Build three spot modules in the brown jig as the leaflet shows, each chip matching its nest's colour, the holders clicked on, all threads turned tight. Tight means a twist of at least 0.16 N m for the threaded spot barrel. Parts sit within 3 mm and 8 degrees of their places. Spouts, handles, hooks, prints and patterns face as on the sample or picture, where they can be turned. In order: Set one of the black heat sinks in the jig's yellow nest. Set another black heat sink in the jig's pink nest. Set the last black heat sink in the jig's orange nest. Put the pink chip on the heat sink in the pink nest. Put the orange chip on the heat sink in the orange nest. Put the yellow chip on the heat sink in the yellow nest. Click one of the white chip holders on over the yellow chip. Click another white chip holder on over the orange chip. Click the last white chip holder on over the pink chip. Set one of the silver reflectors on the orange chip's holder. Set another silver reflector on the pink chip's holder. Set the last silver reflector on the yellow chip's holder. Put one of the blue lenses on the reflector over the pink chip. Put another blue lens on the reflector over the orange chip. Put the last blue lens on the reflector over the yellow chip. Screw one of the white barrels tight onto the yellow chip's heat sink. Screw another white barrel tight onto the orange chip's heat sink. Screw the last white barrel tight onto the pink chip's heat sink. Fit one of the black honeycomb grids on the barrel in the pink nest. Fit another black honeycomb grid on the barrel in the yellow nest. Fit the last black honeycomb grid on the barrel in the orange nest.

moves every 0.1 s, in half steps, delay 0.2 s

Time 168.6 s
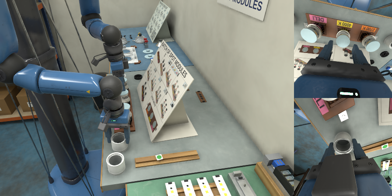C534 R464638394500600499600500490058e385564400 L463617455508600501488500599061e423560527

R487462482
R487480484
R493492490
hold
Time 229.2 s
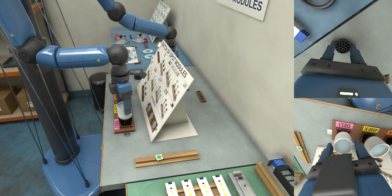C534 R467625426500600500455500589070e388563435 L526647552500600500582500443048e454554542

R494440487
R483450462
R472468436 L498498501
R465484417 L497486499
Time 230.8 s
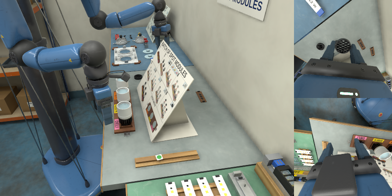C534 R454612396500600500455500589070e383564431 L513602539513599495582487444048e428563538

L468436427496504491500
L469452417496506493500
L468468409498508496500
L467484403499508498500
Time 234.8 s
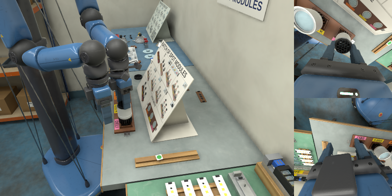C534 R454612397500600500455500589070e383564431 L467621427500600500553500415048e432553497

L500494500
L500488500500502500500
hold
hold
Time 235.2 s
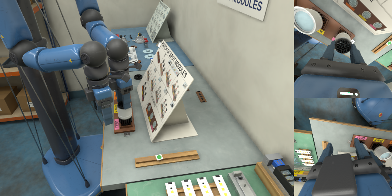C534 R454612396500600500455500589070e383564431 L467620426500600500552500415048e431553498

L498496501
hold
hold
hold
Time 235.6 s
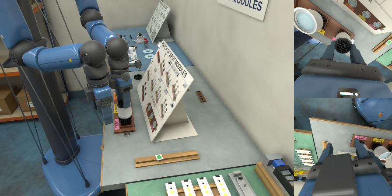C534 R454612396500600500455500589070e383564431 L467620427500600500552500415048e431553498

L498508501
L499516503500500500516
L501508502
L500500500
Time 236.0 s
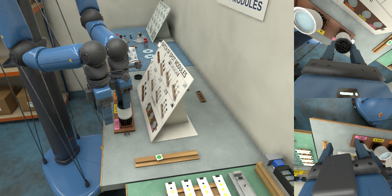C534 R454612396500600500455500589070e383564431 L467621427500600500552500415048e432553497

hold
hold
hold
L499496503
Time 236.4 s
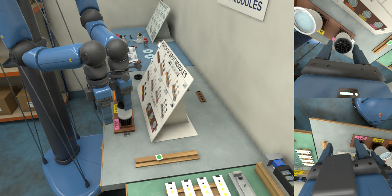C534 R454612396500600500455500589070e383564431 L467621426500600500552500415064e432553497

L499484503
L500472504500498500500
L501466524500494500500
L504466547500488500500
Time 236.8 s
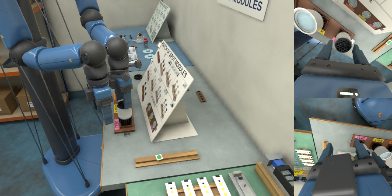C534 R454612396500600500455500589070e383564431 L467618427500600500552500415064e431554498

L506478578498482501500
L507490599498476501500
L506498609497474499500
L507502608497474499500
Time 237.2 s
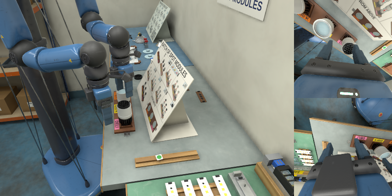C534 R454612396500600500455500589070e383564431 L468613443500600499563499423064e427560512

L507506606500474500500
L508508606500472500500
L510508605500472500500
L511510606500472500500
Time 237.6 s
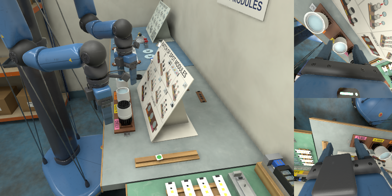C534 R454612396500600500455500589070e383564431 L470613466501600497578497437064e418564529

L511512606500472500500
L513514606498472501500
L517516605498472501500
L523518603500472500500
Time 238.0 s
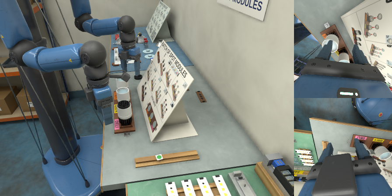C534 R454612396500600500455500589070e383564431 L473616490501600495590497456064e408564540

L532522598500472500500
L541528594500470500500
L551538584502472499500
L564546573503478501500
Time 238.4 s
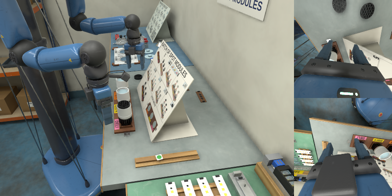C534 R454612396500600500455500589070e383564431 L479621512501600494597497477064e402564540

L575552556505486502500
L580556538507494501500
L573556521507500501500
L560552508507504501500
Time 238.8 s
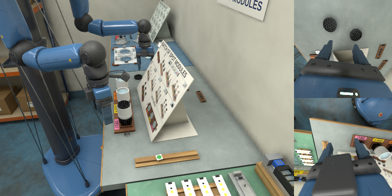C534 R454612396500600500455500589070e383564431 L494632525500600497599499488064e415565537

L537540502504506500500
L515526499
L504514498
hold
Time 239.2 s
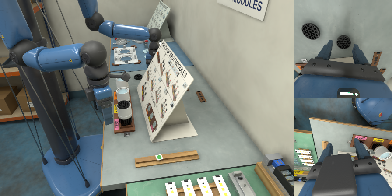C534 R454612396500600500455500589070e383564431 L503641526499600500599501485064e426563535

hold
hold
hold
L501508502
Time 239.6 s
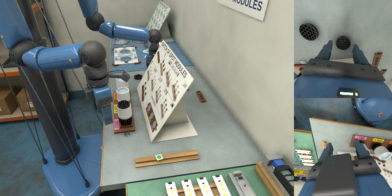C534 R454612396500600500455500589070e383564431 L503642526500600500599500485064e426563535

L499518503
L499520503
L500516500
L500510500
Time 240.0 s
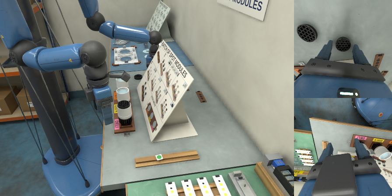C534 R454612396500600500455500589070e383564431 L503645526500600500599500485064e427563535

hold
hold
L500498500500500500474
hold
hold
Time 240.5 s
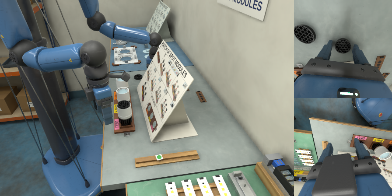C534 R454612396500600500455500589070e383564431 L503646526500600500599500485064e427563535

hold
hold
hold
L500498500
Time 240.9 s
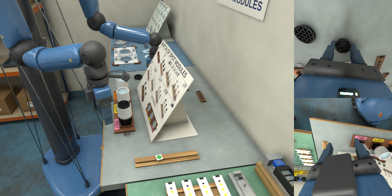C534 R454612396500600500455500589070e383564431 L503646526500600500599500485048e427563535

L500488500
L497472499
L486450498499494498500
L471432497496486497500
L449428488494480496500
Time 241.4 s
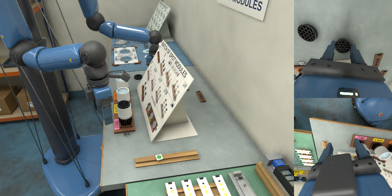C534 R454612396500600500455500589070e383564431 L502640526500600500599499487048e424564535

L432434476493480495500
L428442460494486496500
L433450442495494498500
L444462425497506499500
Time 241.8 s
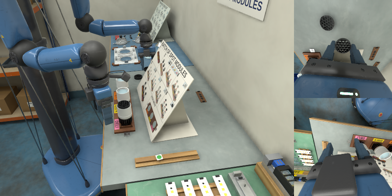C534 R454612396500600500455500589070e383564431 L489625520505600495600495500048e408564538

L455470415501514502500
L460474408502520504500
L466476405503522501500
L469480403503524501500
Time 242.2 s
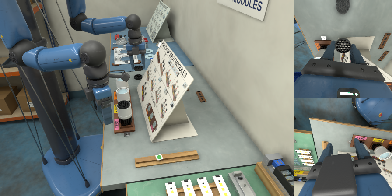C534 R454612396500600500455500589070e383564431 L478618503504600496600496492048e404564541

L468482402502526504500
L468482402502528504500
L470484401504528503500
L472488400504526503500
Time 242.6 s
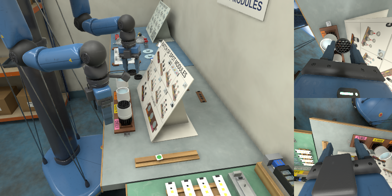C534 R454612396500600500455500589070e383564431 L471614482503600498596497472048e412565537

L473492402502526504500
L475500414501524502500
L479510432501520502500
L486516460501512502500
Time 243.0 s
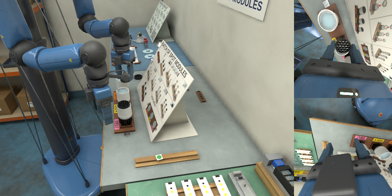C534 R454612396500600500455500589070e383564431 L465612461501600500589499454048e419564526

L494518483
L500512496498502501500
hold
L500498500
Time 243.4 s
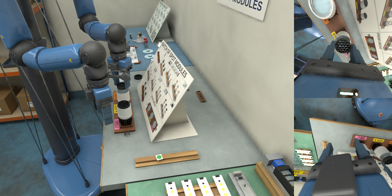C534 R454612396500600500455500589070e383564431 L464616455500600500586500449048e421563522

hold
hold
L497508499
L497516499
L498520501
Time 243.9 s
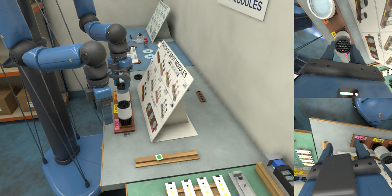C534 R454612396500600500455500589070e383564431 L464616455500600500586500449048e421563523

L498520501
L500518500
L500516500
L500516500
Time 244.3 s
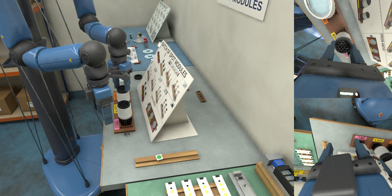C534 R454612396500600500455500589070e383564431 L463620455500600500586500449048e421563523

L500518500
L500520500
hold
L500512500
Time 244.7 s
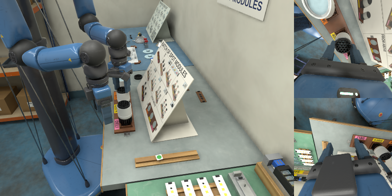C534 R454612396500600500455500589070e383564431 L463621455500600500586500449048e421563522

L500504500
L500496500
L500490500
hold
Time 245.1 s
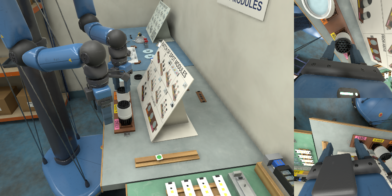C534 R454612396500600500455500589070e383564431 L463621455500600500586500449048e421563523

hold
L498496501
hold
hold
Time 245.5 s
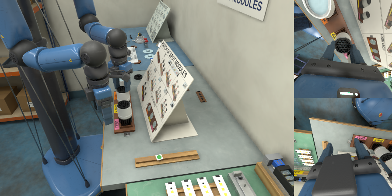C534 R454612396500600500455500589070e383564431 L463620455500600500586500449048e421563523

hold
L500508500
L500516500499500498516
L500508500
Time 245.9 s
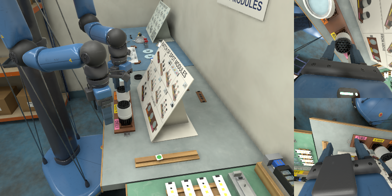C534 R454612396500600500455500589070e383564431 L463621455500600500586501449048e421563523

L498502501500500500500
hold
L502498499
hold
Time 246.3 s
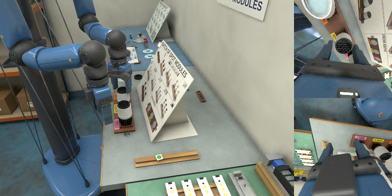C534 R454612396500600500455500589070e383564431 L463621455500600500586500449064e421563523

L500496500
L498486501
L500472504
L503466523500502500500
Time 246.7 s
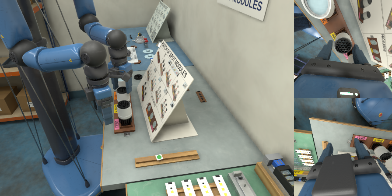C534 R454612396500600500455500589070e383564431 L463620455500600500586500449064e421563523

L506466544500504500500
L512480572501504502500
L515496596501506502500
L515510605501506502500
